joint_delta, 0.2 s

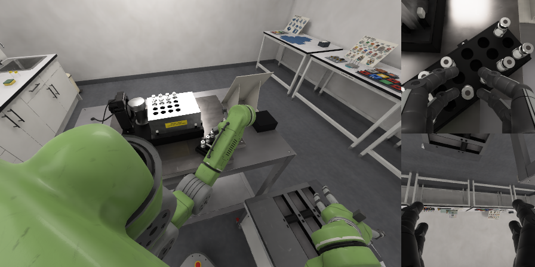R joints -21 -23 37 125 115 111 77, 500 -170 1177, 79 -22 -57, 28 96 0, 126, tips 18 -74 147, 18 74 147, -18 74 147, -18 -74 147. L joints 4 -3 60 68 107 132 -95, 568 337 1115, 26 43 -87, 85 -53 0, 28, tips 18 22 147, 18 -22 146, -18 -21 146, -18 22 147. Torso joints 835. Base. Head 42 46. Camera 93 54 1683, 52 46 -72, 67 -74 0

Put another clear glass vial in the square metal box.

Rt500500500i500500500m500500500r500500500 L501501498500502497501501t500500500i500500500m500500500r500500500 B500500500
